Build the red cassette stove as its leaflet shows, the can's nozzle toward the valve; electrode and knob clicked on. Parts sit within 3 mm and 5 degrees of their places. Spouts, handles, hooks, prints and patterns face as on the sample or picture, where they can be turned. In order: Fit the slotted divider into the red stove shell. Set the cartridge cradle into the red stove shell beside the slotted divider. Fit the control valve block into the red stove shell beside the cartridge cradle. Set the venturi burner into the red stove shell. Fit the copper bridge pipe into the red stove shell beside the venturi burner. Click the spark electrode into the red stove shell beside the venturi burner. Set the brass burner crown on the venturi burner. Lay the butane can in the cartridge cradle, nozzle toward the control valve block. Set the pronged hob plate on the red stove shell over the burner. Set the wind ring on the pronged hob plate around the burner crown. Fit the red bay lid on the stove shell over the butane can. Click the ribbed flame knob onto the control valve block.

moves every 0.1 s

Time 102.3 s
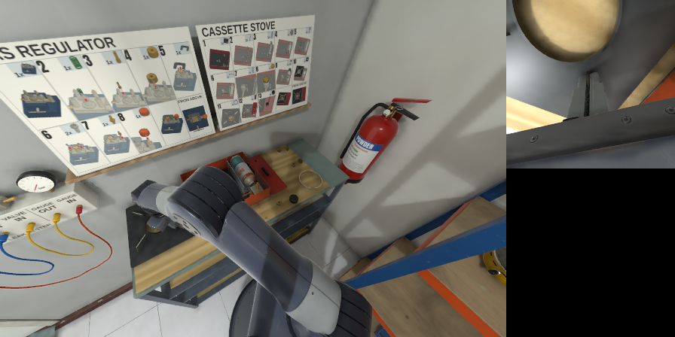C549 R422664321501600500526499597003e482559286

R502475501
R502467502501500501500
R505461503
R508460505501501501500
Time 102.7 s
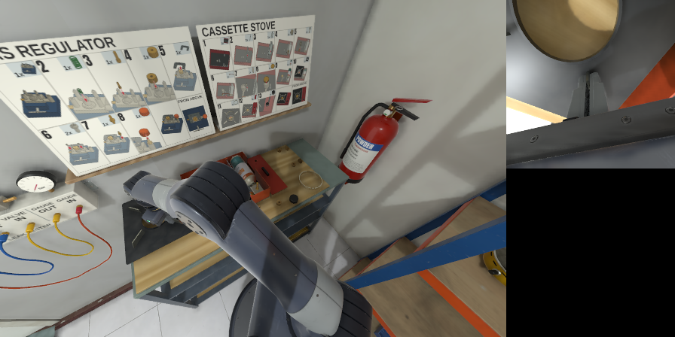C549 R423654321502600501526499597003e486553284

R513465508501501500500
R519473512
R527482516
R534488520
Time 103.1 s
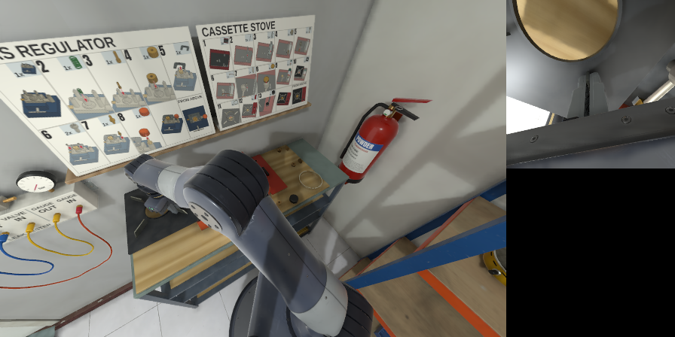C549 R431641326503600501526498596003e493547284

R541493524
R544495526
R545497526500500501500
R545498526
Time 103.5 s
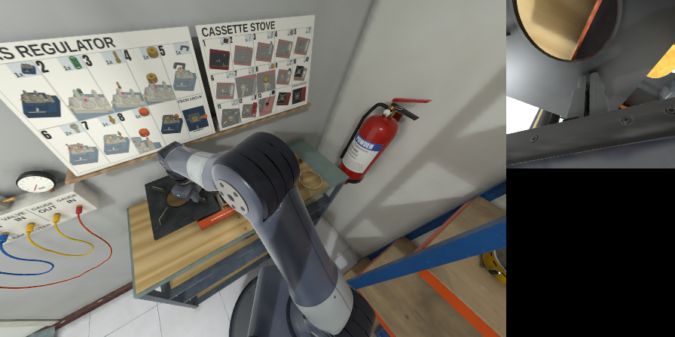C549 R450639337503600501526498597003e503542287

R544498527
R543498526500501502500
R538498523
R533499520
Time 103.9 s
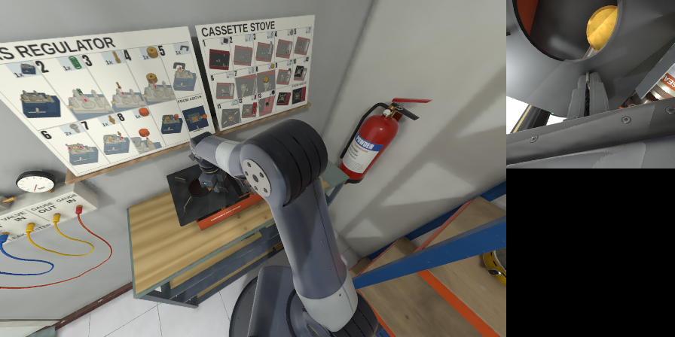C549 R468639348502600500527499596003e512540291

R525501515
R519503511501500502500
R512504507
R507503503
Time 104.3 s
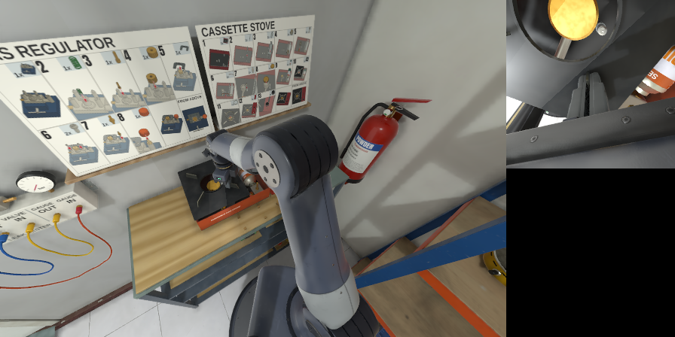C549 R476641353501600501527499596003e516540293

R503501501
hold
R500498499
R500498499501500502500
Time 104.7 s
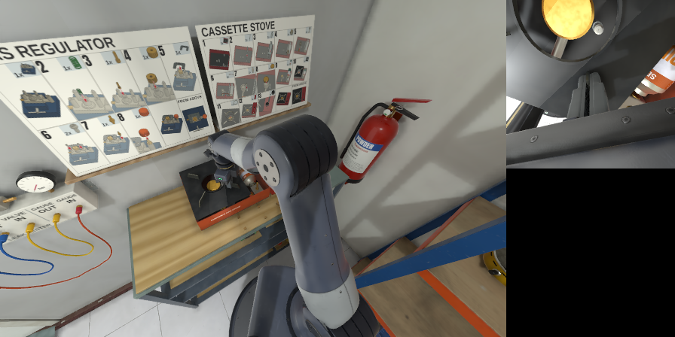C549 R477642354502600501527499596003e516540294

hold
hold
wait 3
R500497498
hold
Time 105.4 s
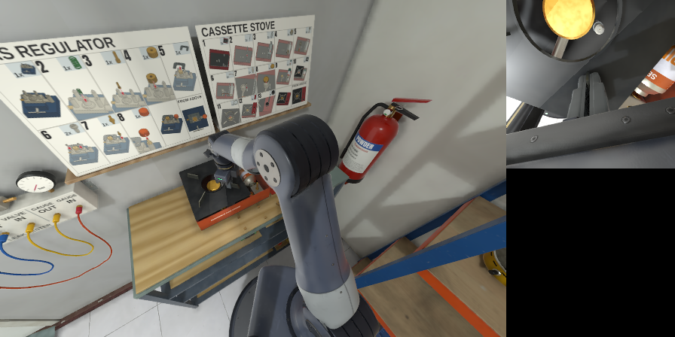C549 R477642354501600501527499596003e516540294

R500498499
R500498500
hold
R500499499500500502500
R500501499
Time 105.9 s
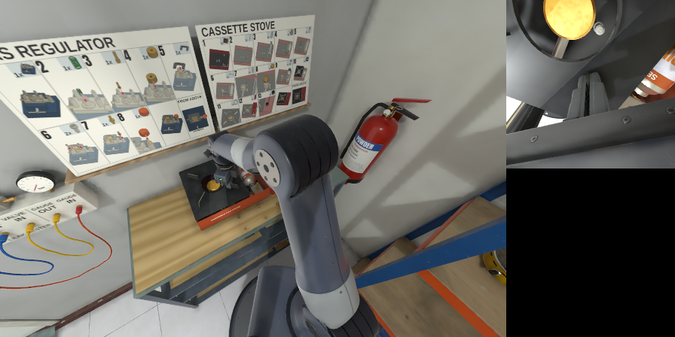C549 R477642354501600501527499596003e516540294

R501503499
R500503499
R500502499
R500502500
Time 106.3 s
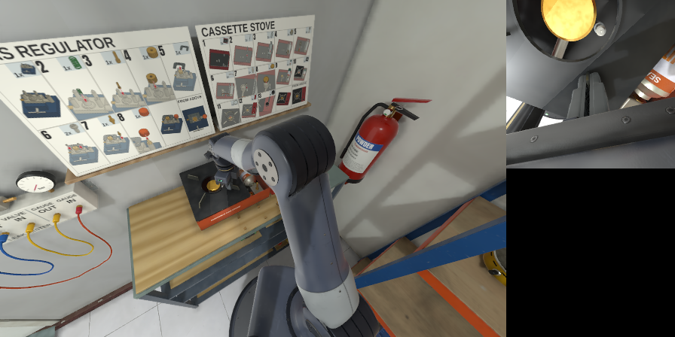C549 R477645354501600501527499596003e515540295

R501502500
R501502499
R500500499
R500499499
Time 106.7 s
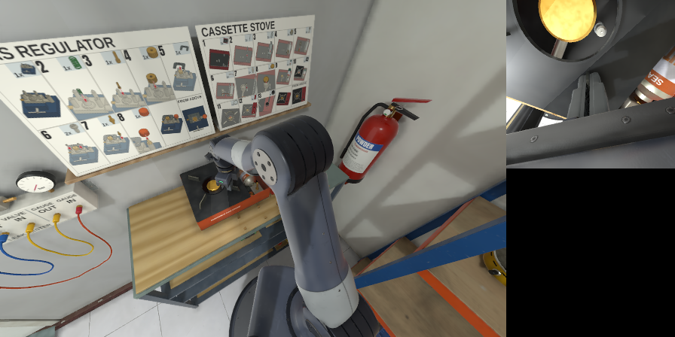C549 R477646354500600501527499596003e515541295

hold
hold
R500500499500500500512
hold
hold
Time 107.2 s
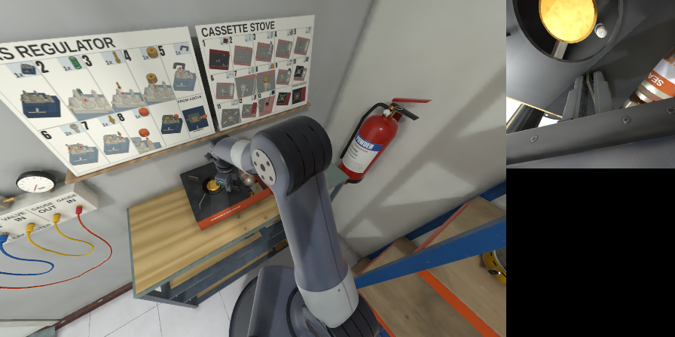C549 R476646354501600500527499596015e515541296

hold
hold
hold
R502491499
R504483498
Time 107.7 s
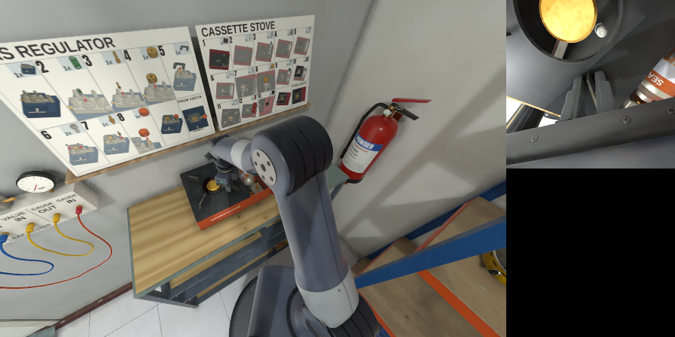C549 R477645354500600500527499596015e515541295

R510479497
R517481496500500499505
R527486497
R536492498
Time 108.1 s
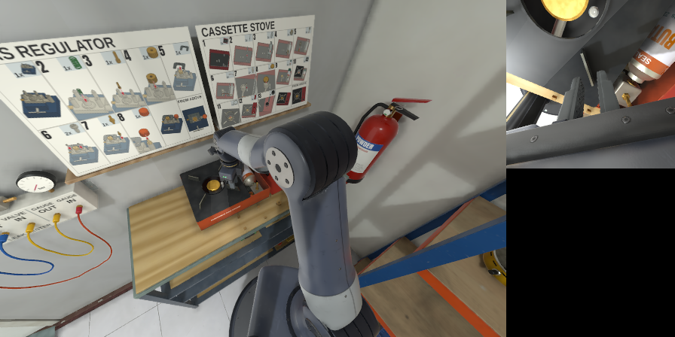C549 R482638353501600501527499596020e520536291

R545497502500499500500
R550501506
R552505509
R552508509
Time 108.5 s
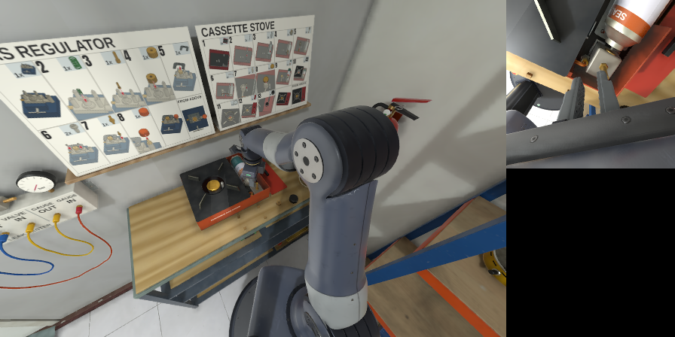C549 R504638355501600501526499597020e529533289

R552509509
R552511508
R551512509501501500500
R551513509
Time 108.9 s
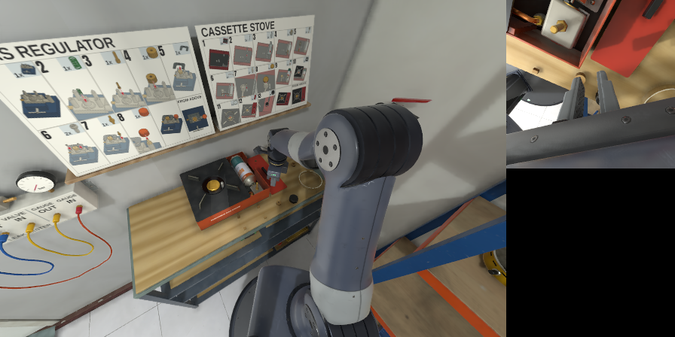C549 R526643359501600501526499596020e537534293

R551514508500500500500
R550514508
R550513509
R549514508
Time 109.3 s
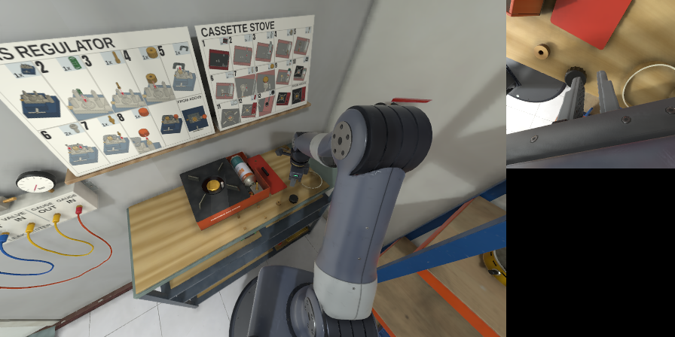C549 R548649363500600501526499596020e546537298

R545514507
R540514506
R532514505500500500500
R524513504
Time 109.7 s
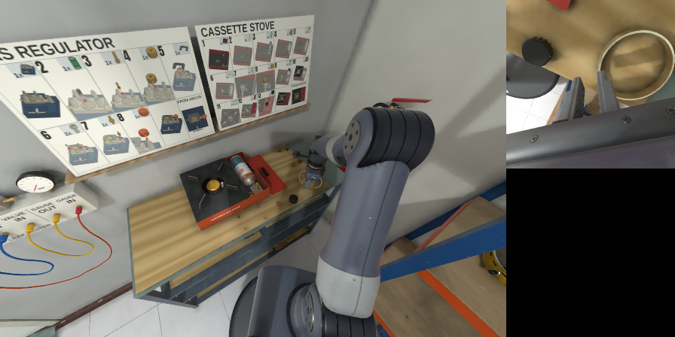C549 R565656366500600500526500596020e554541304

R515511502
R509509500
R504505500
hold
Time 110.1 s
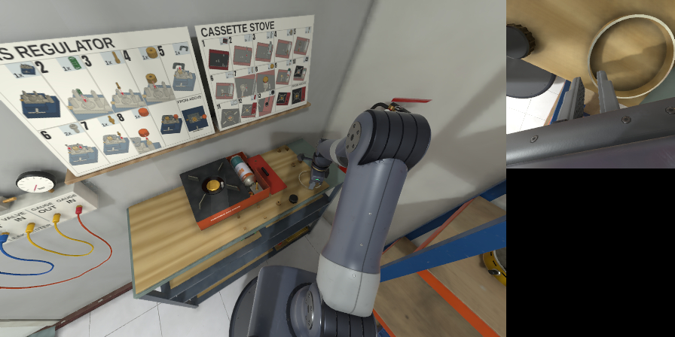C549 R570660366500600500526500596020e557544306

hold
hold
R500507499
R500515499
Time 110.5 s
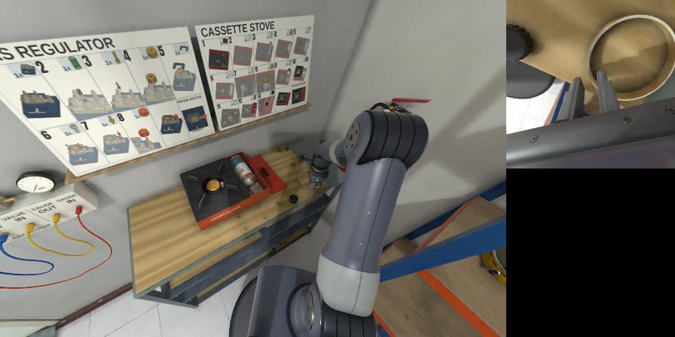C549 R570662366500600500526500596020e557544307

R500515499
R500510499
R500505499
hold
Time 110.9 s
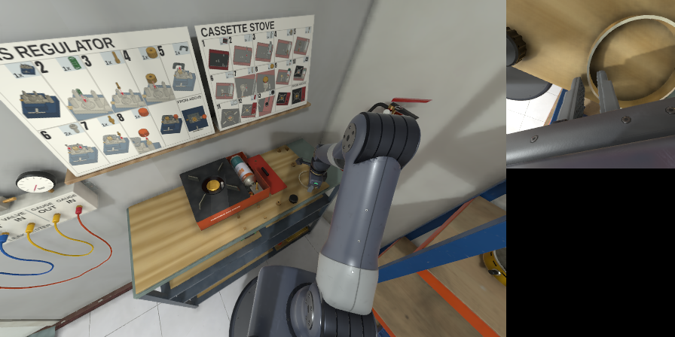C549 R569666366500600501526499596020e558547310

hold
R500499499500500500480
hold
hold
hold
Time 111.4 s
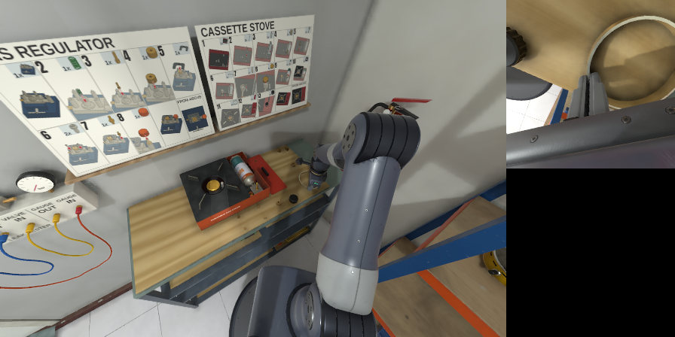C549 R569666366500600500526500596003e557547310

hold
hold
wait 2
R500493499
R499486499
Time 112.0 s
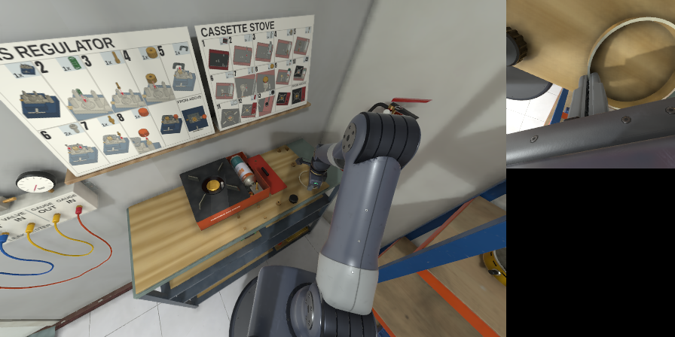C549 R569666366500600500526500596002e557546309

R492481498
R484478497500499500500
R472477494501498500500
R462477492501497500500
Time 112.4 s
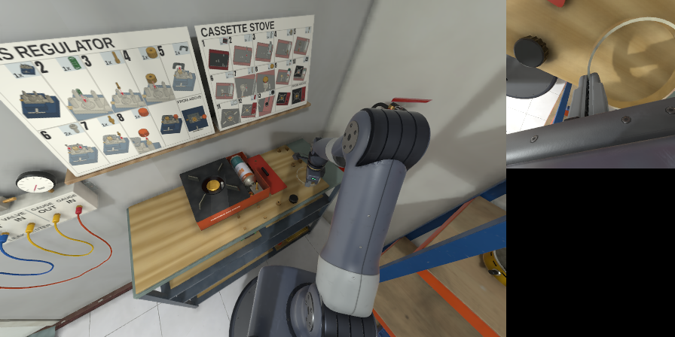C549 R564658366501600501525499597002e553541304

R455478491501496500500
R451478490500496501500
R450478490500496501500
R450479490501496501500
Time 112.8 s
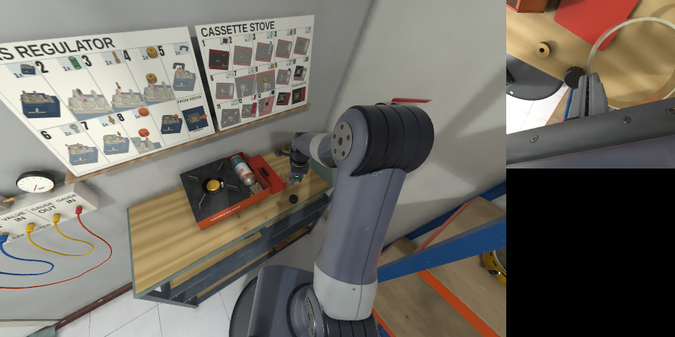C549 R542647361500600502519498598002e544535296

R450480490501496500500
R451481490501496500500
R450482490501496501500
R450484489501496501500
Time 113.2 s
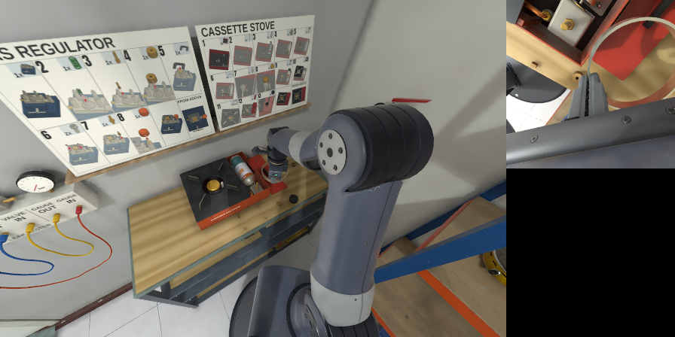C549 R520639357500600503513497599002e536532289

R449488488501496500500
R447492487501496500500
R447495487501495501500
R447496487501495501500
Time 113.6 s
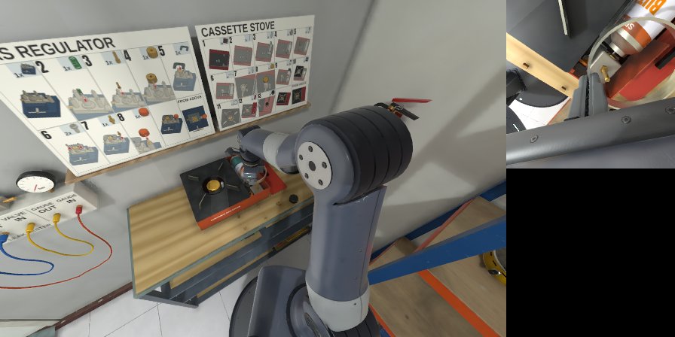C549 R500636353500600505508495600002e528532286

R448497487501495500500
R448497488501495500500
R450498489500496500500
R453500489500496500500
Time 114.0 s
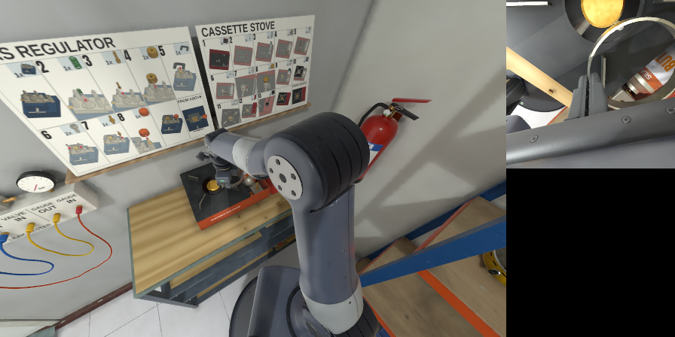C549 R477634348500600506500494600002e518535286

R459503491
R467506494499499501500
R477511498497500501500
R486514501496502500500
